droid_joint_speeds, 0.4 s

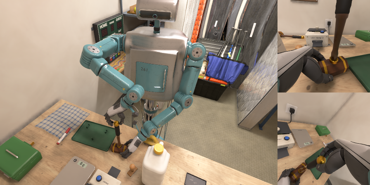R joints 101 8 -116 92 84 -99 157, 441 -111 1184, 0 0 -100, 26 -97 0, 31, tips 15 24 124, 23 70 125, 6 70 125. L joints 19 1 -48 62 9 -21 63, 442 -83 932, 2 -67 -74, -100 -3 0, 49, tips 15 -13 124, 21 -77 125, 5 -77 125. Torso joints 550. Base. Camera 910 142 1829, -74 -20 -64, -27 96 1

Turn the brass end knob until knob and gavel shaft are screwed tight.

[0.24, 0.51, -0.26, 0.91, -1.04, 0.86, -1.25, 0.66, 0.000, -0.003, 0.000, 0.000, 0.000, 0.000, 0.000, 0.000, 0.000, 0.00, -0.01, 0.00, -0.03, 0.00, 0.02, 0.00, 0.64, 0.000, 0.000, 0.000, 0.000, 0.000, 0.000, 0.000, 0.000, 0.000, 0.005, 0.000, 0.000, 0.000]
